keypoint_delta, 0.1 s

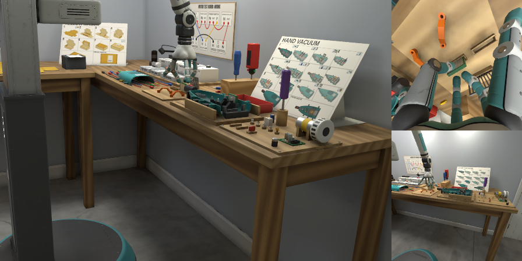R -43 264 1736, 0 100 1, 88 0 48, 21, tips 0 -19 146, 110 -36 132, 11 15 146, -11 15 146, -112 -36 129. Base. Camera 1179, 1 27 96, 100 -4 0

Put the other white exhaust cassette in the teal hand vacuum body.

R499513499497500499505500503t500500500i503499497m500500500r500500500l500500501
